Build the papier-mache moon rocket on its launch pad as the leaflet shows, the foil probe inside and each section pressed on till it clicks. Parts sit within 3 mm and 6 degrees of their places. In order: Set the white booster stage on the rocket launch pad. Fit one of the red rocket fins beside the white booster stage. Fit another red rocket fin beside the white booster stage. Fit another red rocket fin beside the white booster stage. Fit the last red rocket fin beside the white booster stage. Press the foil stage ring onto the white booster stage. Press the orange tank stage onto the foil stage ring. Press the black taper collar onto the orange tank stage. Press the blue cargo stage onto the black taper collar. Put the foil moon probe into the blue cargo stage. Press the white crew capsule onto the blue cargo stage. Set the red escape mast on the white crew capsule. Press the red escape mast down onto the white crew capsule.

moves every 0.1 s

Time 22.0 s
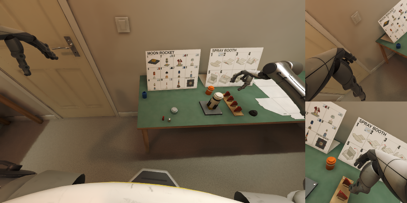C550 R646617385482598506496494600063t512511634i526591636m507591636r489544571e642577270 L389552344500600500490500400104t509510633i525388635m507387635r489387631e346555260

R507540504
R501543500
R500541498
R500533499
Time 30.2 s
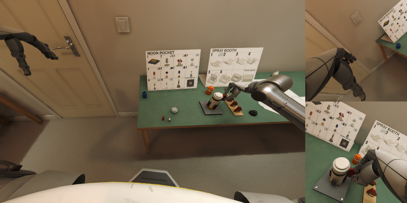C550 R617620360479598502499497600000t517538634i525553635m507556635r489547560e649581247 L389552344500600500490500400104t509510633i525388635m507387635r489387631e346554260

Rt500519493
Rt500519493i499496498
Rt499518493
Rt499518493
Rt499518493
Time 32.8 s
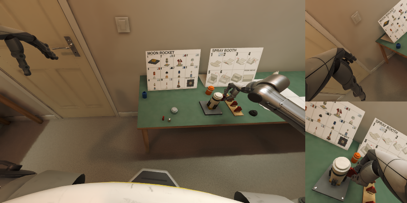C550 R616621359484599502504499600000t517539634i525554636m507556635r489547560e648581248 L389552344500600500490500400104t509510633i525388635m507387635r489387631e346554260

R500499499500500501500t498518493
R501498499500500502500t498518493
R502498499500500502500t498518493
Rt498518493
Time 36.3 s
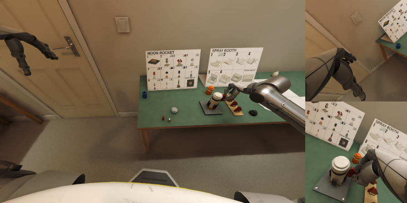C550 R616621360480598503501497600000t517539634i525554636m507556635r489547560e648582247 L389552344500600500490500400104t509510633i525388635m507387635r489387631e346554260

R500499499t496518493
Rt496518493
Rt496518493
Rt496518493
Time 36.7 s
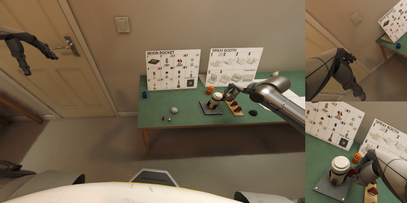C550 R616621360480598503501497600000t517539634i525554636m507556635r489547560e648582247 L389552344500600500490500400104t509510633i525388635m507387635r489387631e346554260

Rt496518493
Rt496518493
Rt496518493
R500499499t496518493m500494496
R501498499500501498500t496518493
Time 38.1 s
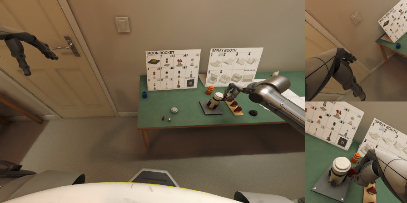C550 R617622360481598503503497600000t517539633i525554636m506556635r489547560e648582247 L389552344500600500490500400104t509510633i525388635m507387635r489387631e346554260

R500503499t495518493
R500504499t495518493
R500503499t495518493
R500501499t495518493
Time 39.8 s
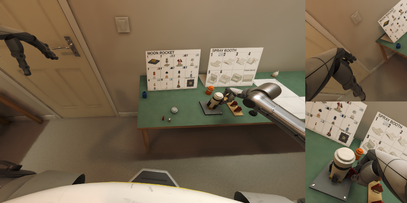C550 R617631360481598503503497600000t517539634i525554636m506556635r489547560e646587247 L389552344500600500490500400104t509510633i525388635m507387635r489387631e346554260

Rt495516494m500495497
R500498499t498507498i500498500m500498499
Rt500499500i500501500m499500500
R500498499m500501500
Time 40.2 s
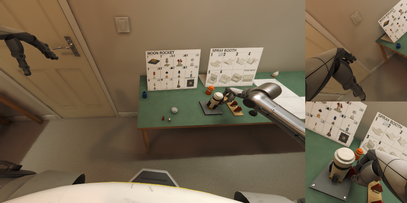C550 R617631360481598503503497600002t517538634i526556636m506557635r489547560e646587246 L389552344500600500490500400104t509510633i525388635m507387635r489387631e346554260

Rt500499500i499500500
R503494499i500501500m500501500
R506488499t500498500i500501500m500502500
R512480500t499494500i500506500m500506500r500499502
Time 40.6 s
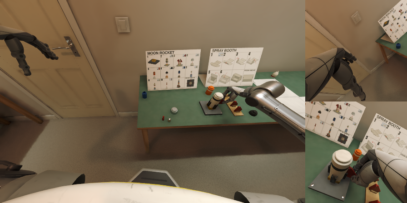C550 R619627360481598503503497600006t516536634i526557636m506559635r489547560e647585246 L389552344500600500490500400104t509510633i525388635m507387635r489387631e346554260

R518473501t499493500i500510500m500509500r500498505
R526475507501499500500t499496500i500510500m501507500r500499506
R534483514502498500500t500500501r500499506
R542494521502497499500t500502500r500499505
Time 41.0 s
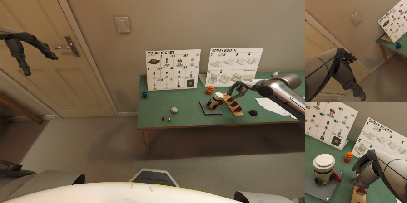C550 R631619364481598505501496600020t515531634i525567636m507567635r489545567e649578248 L390552344500600500490500400104t509510633i525388635m507387635r489387631e346554260

R546504525502497499500t500503500i500500499r500498504
R540514522502497499500r500499503
R530522516503498499500t500502500
R518528509502499499500r500500501
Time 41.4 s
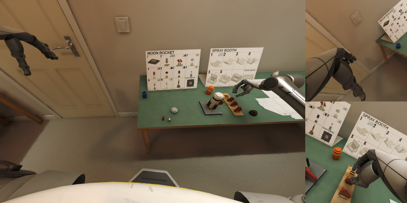C550 R646626373482598506497493600017t516534634i525567635m507567635r489544571e647580257 L389552344500600500490500400104t509510633i525388635m507387635r489387631e346554260

R508534503
R502530501
R500523499
R499512499
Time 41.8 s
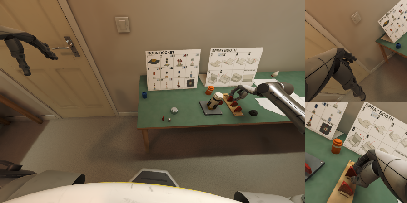C550 R647638374482598506497493600017t516534634i525567635m507567635r489544571e644585259 L389552344500600500490500400104t509510633i525388635m507387635r489387631e346554260

hold
R500500499
hold
hold
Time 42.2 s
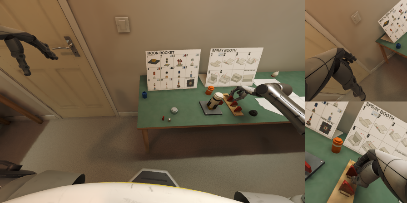C550 R647638374482598507497493600017t516534634i525567635m507567635r489544571e643586259 L389552344500600500490500400104t509510633i525388635m507387635r489387631e346554260

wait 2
Rt500502500m500498500
R499500498t501505500i500496500m500495500
Rm500495500
R500500499t501504500i500496500m500495500
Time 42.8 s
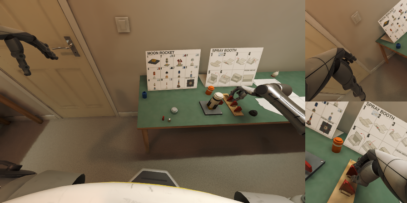C550 R647639373482598506497493600009t516538634i525564635m507563635r489544571e643586258 L389552344500600500490500400104t509510633i525388635m507387635r489387631e346554260

Rt501504500i500496500m500495500
Rt501504500i500496500m500495500
Rt501504500i500496500m500495500
Rt500499500i500496500m500500499
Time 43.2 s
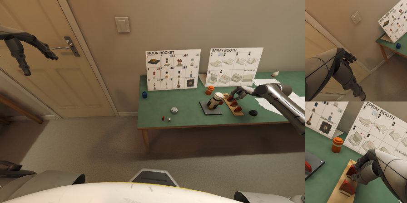C550 R647638373482598507497493600002t517541635i526560635m507558636r489544571e643586259 L389552344500600500490500400104t509510633i525388635m507387635r489387631e346554260

Rt500504498i500499499m499497498
Rt501511496i499497498m499494497r500500498
Rt502518494i498495498m499491497r500500497
Rt502518494i498493498m499491496r500500497
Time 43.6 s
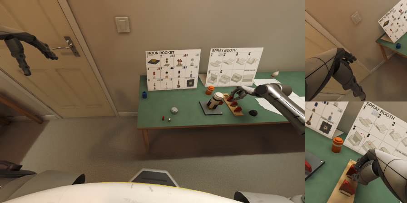C550 R647639373482598507497493600001t517542634i525560635m507558636r489544569e643586259 L389552344500600500490500400104t509510633i525388635m507387635r489387631e346554260

Rt501517494r500500497
Rt501516494i499493497m500490495r500500497
Rt501516494r500500497
R500498499t501516494r500501497
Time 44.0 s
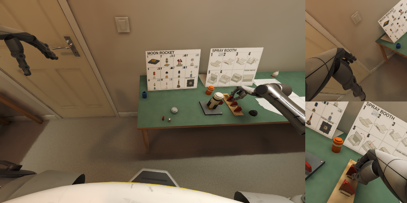C550 R647639373482598507497493600000t517542634i525559635m507558636r489544566e643586259 L389552344500600500490500400104t509510633i525388635m507387635r489387631e346554260

R499494499t501516494m499491495r500501497
R499488499500499500500t501516494r500501497
R496480500500496500500t501516494r500501497
R492474500500491500500t501516494
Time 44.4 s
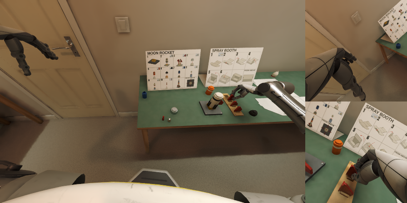C550 R647634374482598506494493600000t517542634i525559635m508558636r489545562e644584259 L389552344500600500490500400104t509510633i525388635m507387635r489387631e346554260

R486471502500483500500t501516494r500501499
R480470503500476500500t501516494r500501499
R475469504500472501500t501516494
R473469504500469501500t501516494
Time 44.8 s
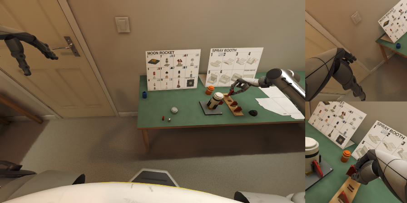C550 R639622375482598501464493593000t517542634i525559635m508558636r489546560e643579266 L389552344500600500490500400104t509510633i525388635m507387635r489387631e346554260

R471470504500468501500t501516494
R471472504499468500500t501516494
R469477504499468500500t501516494
R468485504499467500500t501516494
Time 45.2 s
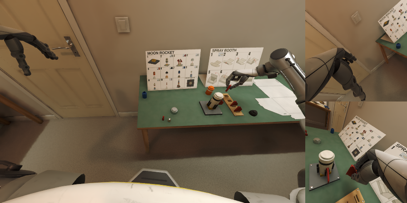C550 R627611376483598492426493567000t517542634i525559635m508558636r489546560e637573281 L389552344500600500490500400104t509510633i525388635m507387635r489387631e346554260

R465498504499467501500t501516494
R464507505499468500500t501516494
R463512504500469500500t501516494
R464513503500470500500t501516494
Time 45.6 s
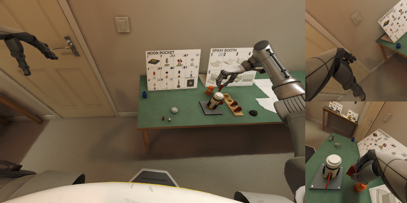C550 R613613378488598486404492527000t517542634i525559635m508558635r489546560e624571298 L389552344500600500490500400104t509510633i525388635m507387635r489387631e346554260

R470513498499475500500t501516494
R477511493499481499500t501516494
R488508488500489500500t501516494
R495506484500495500500t501516494
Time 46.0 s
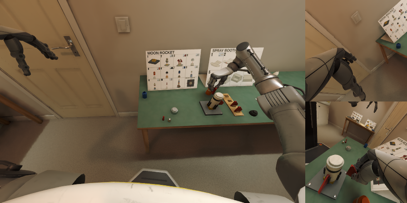C550 R603618376493598483400493498000t517542634i525559635m508558635r489546560e617572304 L390552343500600500490500400104t509510633i525388635m507387635r489387631e347554259

R500504485t501516494
R501502489t501516494
R500501494t501516494
Rt501516494
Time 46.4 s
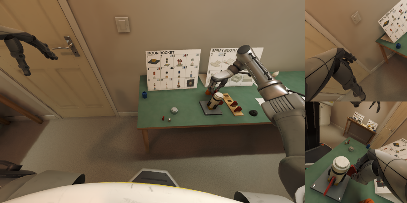C550 R603620372494598483400493497000t517542634i525559635m508558635r489546560e621575300 L389552344500600500490500400104t509510633i525388635m507387635r489387631e346554260

Rt500516494
Rt500516494
Rt500516494
Rt500516494
Rt500516494
R501499498t500516494
Rt500516494
Rt500516494
Rt500516494
Rt500516494
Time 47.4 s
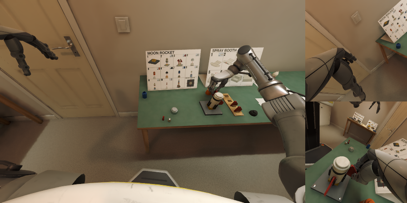C550 R603620372493598482400493497000t517542634i525559635m508558635r489546560e621575300 L389552344500600500490500400104t509510633i525388635m507387635r489387631e346554260

R500500499500497500500t500516494e496494504
R500501498500494500500t500516494e495490508
R501502497500494500500t500516494
R501504497t500516494
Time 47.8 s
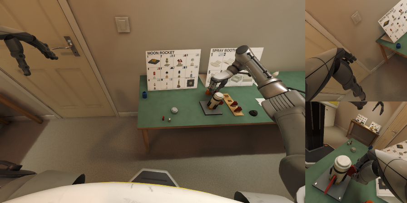C550 R604621371494598482401492491000t517542634i525559635m508558635r489546560e620573301 L389552344500600500490500400104t509510633i525388635m507387635r489387631e346554260

R500505499t500516494e497497504
R500505499t500516494
R501503499t500516494
R500503498t500516494
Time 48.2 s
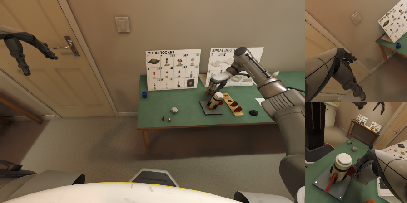C550 R604623372494598482401493491000t517542634i525559635m508558635r489546560e620572302 L389552344500600500490500400104t509510633i525388635m507387635r489387631e346554260

R500503499t500516494
Rt500516494
Rt500516494
Rt500516494
R500499498t500516494
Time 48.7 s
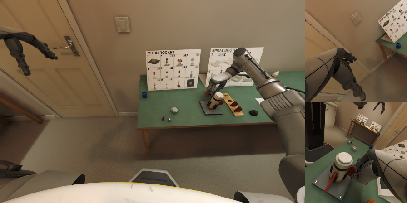C550 R603623372494598482401493491000t517542634i525559635m508558635r489546560e620573302 L389552344500600500490500400104t509510633i525388635m507387635r489387631e346554260

Rt500516494
Rt500516494
R500501499t500516494
R500506499t500516494
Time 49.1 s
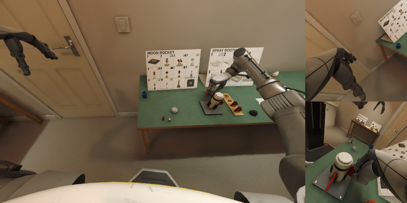C550 R603624372494598482401493491000t517542634i525559635m508558635r489546560e620573302 L389552344500600500490500400104t509510633i525388635m507387635r489387631e346554260

R500510499t500516494
R500513499500499500500t500516494
R500513499t500516494
R500512498t500516494
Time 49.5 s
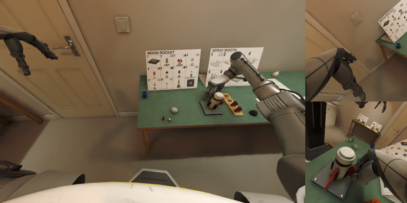C550 R603629372494598481401492490000t517542634i525559635m508558635r489546560e618575303 L389552344500600500490500400104t509510633i525388635m507387635r489387631e346554260

R500508498t500516494
Rt500516494
Rt500516494
Rt500516494
Rt500516494
Rt500508497i499497499m499496498
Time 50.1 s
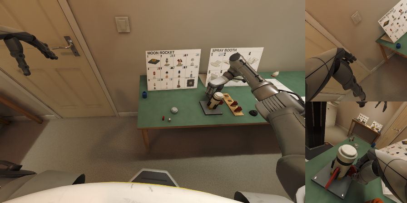C550 R603631372495598482401493490000t517542634i525559635m508558635r489546560e617576303 L389552344500600500490500400104t509510633i525388635m507387635r489387631e346554260

Rt500500501i500499500m500499500
R501498499t500499500i500501500m500501500
hold
R500496500t500500499i500501499m500501499
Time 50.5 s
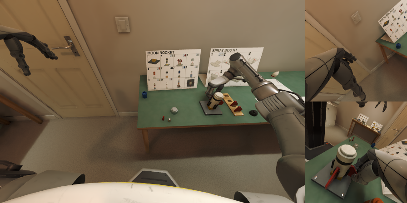C550 R604631372495598482401493490003t517540634i525561635m507559636r489546560e617576303 L389552344500600500490500400104t509510633i525388635m507387635r489387631e346554260

R499491502t500499500i500501500m500501500
R499481505t499495500i500505500m500505500r500500501
R498471508t499493500i500507501m500508500r500498505
R501467509500503500500t499495500r500497507
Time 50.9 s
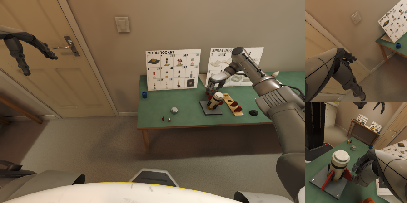C550 R603622375494598482401492490015t516535634i525567635m508566636r489545563e616572305 L389552344500600500490500400104t509510633i525388635m507387635r489387631e346554260

R506468507500507500500i500502500r500497507
R514474501500514500500m499501500r500499506
R522482495500521500500m499500500
R528488490500527501500e537501464
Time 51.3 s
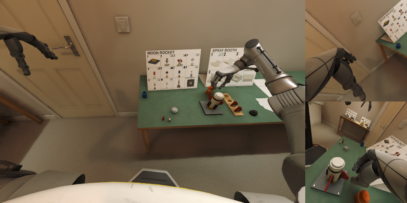C550 R610612375491598483401493514018t516534634i525567635m507568636r489543570e622568301 L389552343500600500490500400104t509510633i525388635m507387635r489387631e346554260

R531491487501530501500r500500501e540504457
R532493486501532500500e538505454
R532495487501532500500e533504453
R532497487501532501500e530499454
